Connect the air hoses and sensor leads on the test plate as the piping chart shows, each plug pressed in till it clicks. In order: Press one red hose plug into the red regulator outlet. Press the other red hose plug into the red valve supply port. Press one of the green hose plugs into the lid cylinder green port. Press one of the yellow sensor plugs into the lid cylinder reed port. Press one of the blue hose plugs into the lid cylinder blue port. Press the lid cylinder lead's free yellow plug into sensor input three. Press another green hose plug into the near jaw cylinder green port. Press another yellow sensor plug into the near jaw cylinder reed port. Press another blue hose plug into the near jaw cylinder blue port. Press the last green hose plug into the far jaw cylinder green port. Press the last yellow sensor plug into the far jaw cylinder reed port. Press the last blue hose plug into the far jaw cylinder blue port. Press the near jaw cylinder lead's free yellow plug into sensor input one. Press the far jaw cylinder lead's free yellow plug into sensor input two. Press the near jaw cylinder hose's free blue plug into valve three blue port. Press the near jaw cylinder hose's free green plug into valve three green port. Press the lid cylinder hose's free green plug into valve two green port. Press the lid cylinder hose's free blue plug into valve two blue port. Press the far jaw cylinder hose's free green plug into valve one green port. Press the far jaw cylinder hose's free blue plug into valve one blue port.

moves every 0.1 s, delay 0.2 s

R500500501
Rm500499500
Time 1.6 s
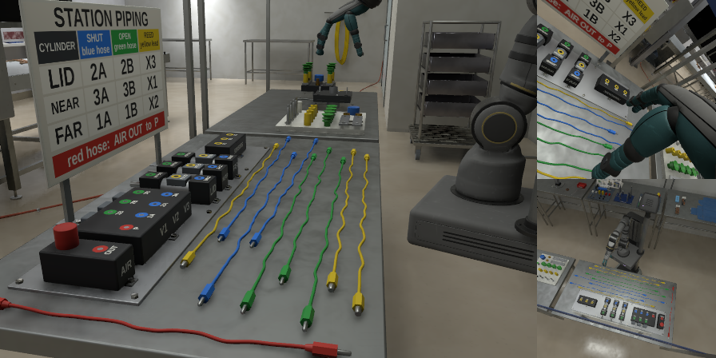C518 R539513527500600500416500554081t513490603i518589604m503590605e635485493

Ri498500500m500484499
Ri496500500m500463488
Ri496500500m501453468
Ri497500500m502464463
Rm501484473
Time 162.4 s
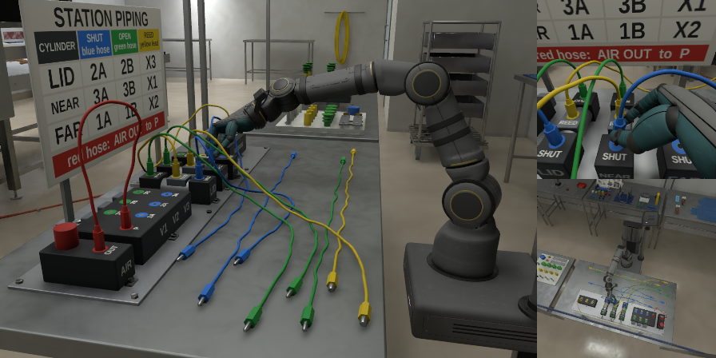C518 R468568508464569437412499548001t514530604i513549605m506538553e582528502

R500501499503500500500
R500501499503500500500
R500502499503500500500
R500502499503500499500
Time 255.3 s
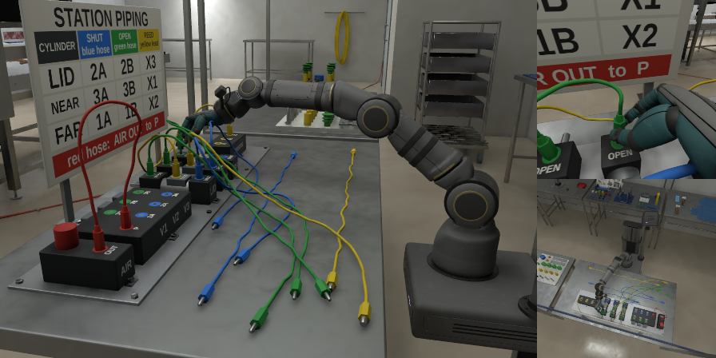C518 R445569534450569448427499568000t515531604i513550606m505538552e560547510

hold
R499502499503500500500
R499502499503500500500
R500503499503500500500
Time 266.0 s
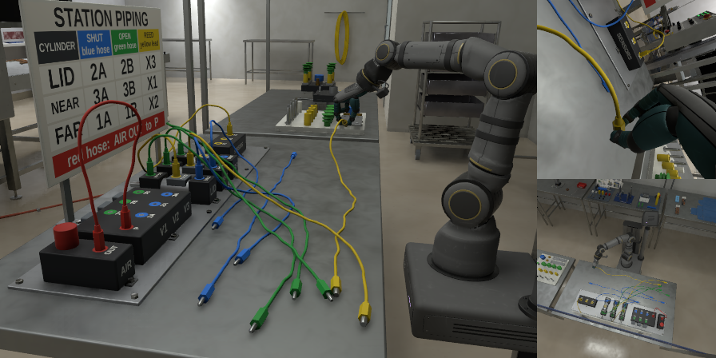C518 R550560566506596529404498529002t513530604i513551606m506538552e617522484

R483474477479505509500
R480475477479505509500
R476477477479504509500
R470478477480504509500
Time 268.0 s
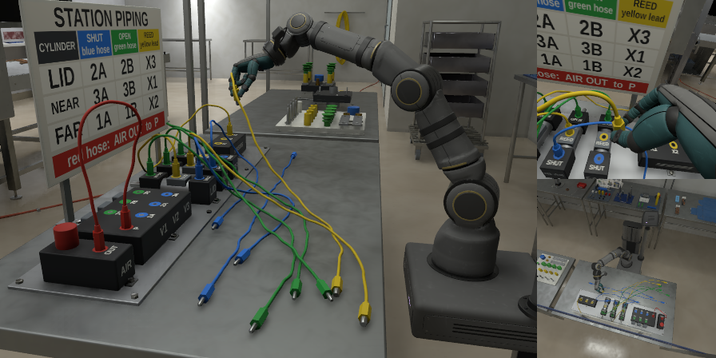C518 R478537534469580448413499549002t513530604i513550606m506538552e576532506

R463521497492502504500
R471529500493501504500
R479532502494501504500t501522491i504478490
R488535502t500517493i503483493
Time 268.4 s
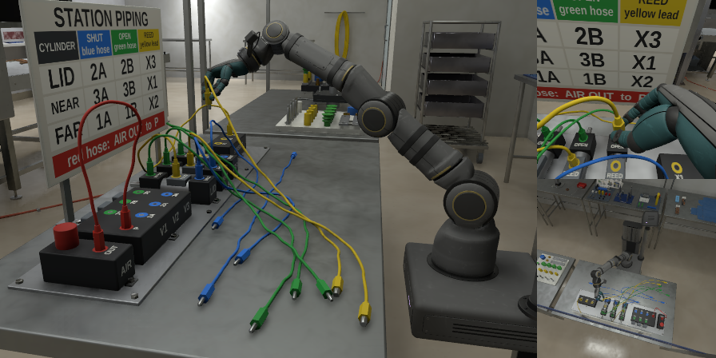C518 R462541531465574442414500551002t513530604i513550606m506538552e561548513

R496535501497501502500t501519492i504481492
R502534499t502521491i504479491
R506532499t502523490i504477490
R508529499
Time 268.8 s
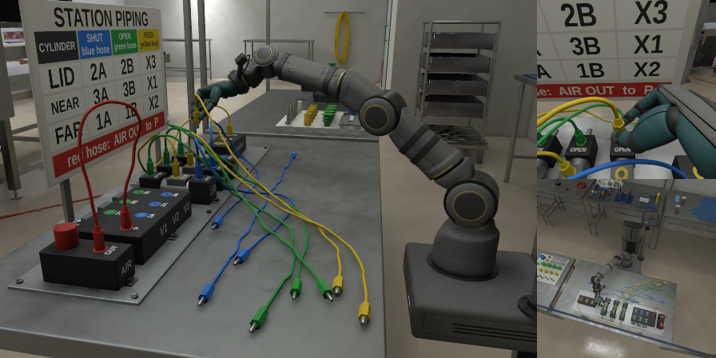C518 R457552531462569438415500552002t513530604i513550606m506538552e563544511

R508523499
R505513499i504477489
R502505500t502519493i503480492
Rt501512496i502487495
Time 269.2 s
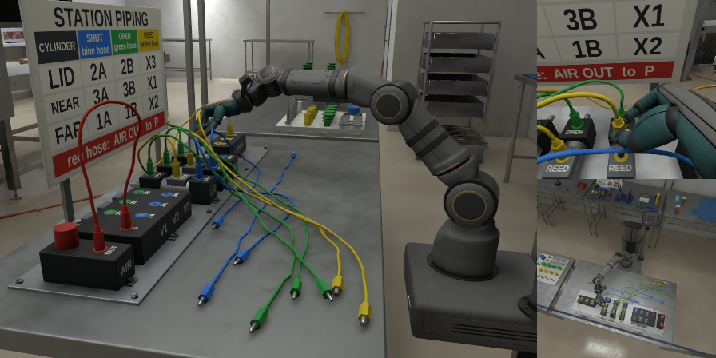C518 R459563531462568438415500552002t513530604i514550606m506538552e568538509

Rt501511496i502489496
Ri502488496
hold
hold
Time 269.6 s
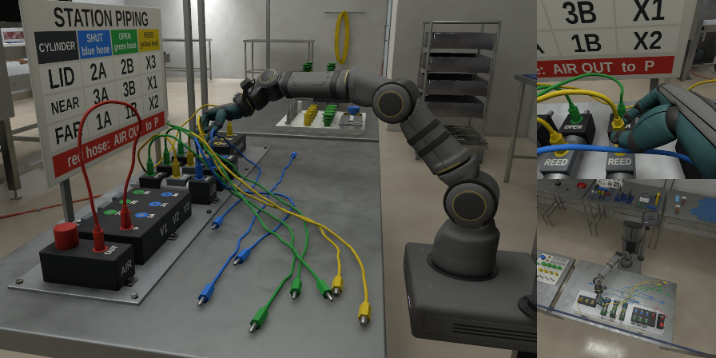C518 R459564531462568438415500552003t513529605i513550606m506538552e568538508

R501499500
hold
hold
hold
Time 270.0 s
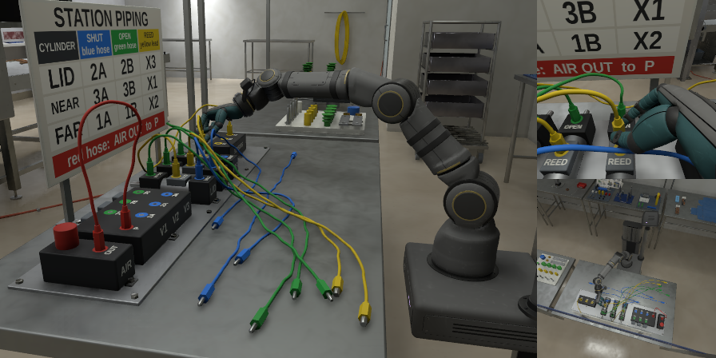C518 R459564531462568438415500552003t513529604i513551606m506538552e568538508

R500504500
R500508499
R500510499
R500509499
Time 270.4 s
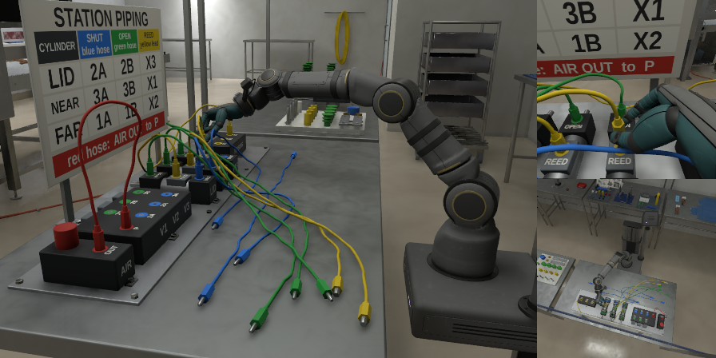C518 R459564531462568438415500552003t513529604i513551606m506538552e569538508

R500508500
R500507500
hold
Rt500513496i502487496
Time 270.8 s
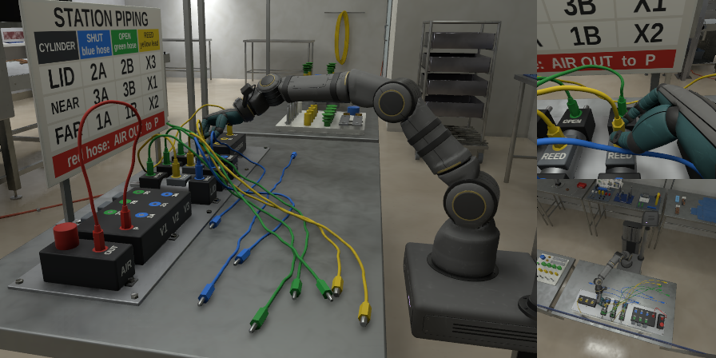C518 R459568530462568438415500552003t513529604i513551606m506538552e569538508

Rt501515495i503485494
Rt501518494i503482493
Rt501520493i503480492
Rt501522491i504479491
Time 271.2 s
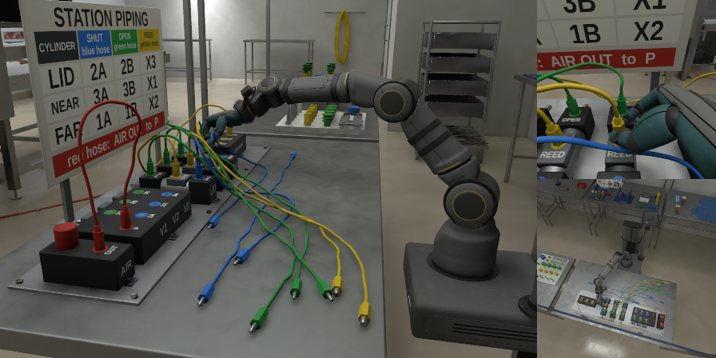C518 R459569530461568438415500552003t514529604i513551606m506538552e569538509

Rt502524490i503477489
hold
hold
hold
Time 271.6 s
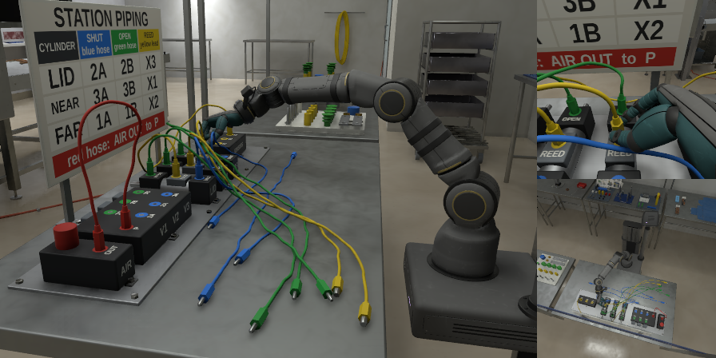C518 R460569530462568438415500552002t514529605i514550605m506538552e569538508

R500502500t503530485i506472485
R500503500499500501500t503532483i506470483
R501507500
R501511500
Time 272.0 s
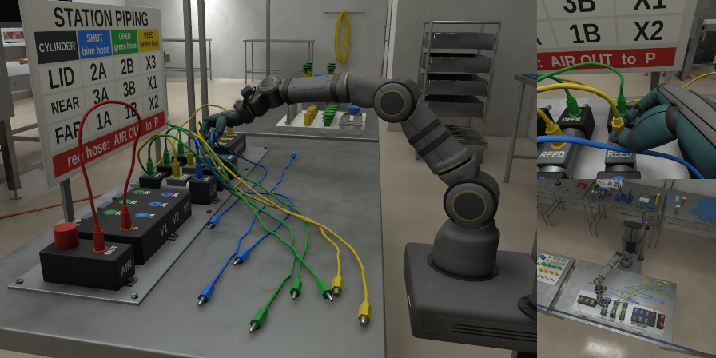C518 R459569530462568438415500552002t514529605i513549605m506538552e569538509

R501514500
R500515500
R500515499
hold
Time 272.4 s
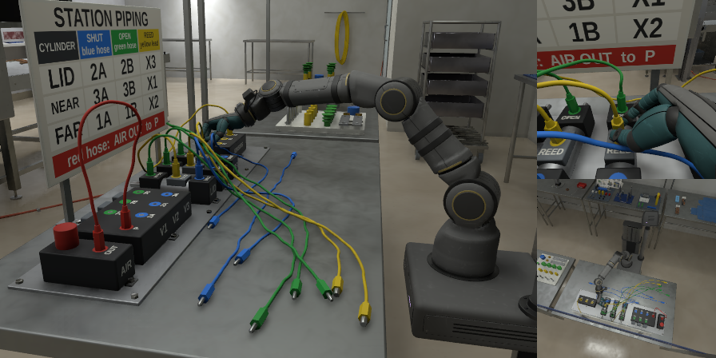C518 R460570530460567437415498553001t515530604i514550606m506538552e569537509

R500510498
R500510498
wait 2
R500504499
R500499500
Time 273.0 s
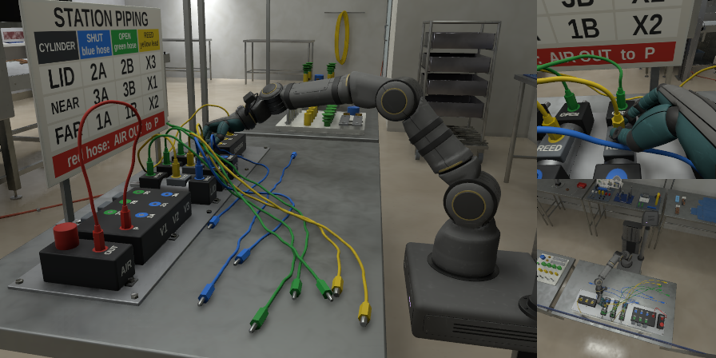C518 R460572530460567438415498553000t516532604i514551606m506538552e570537509

R500498500
R500497500
R500498500500500500500
hold
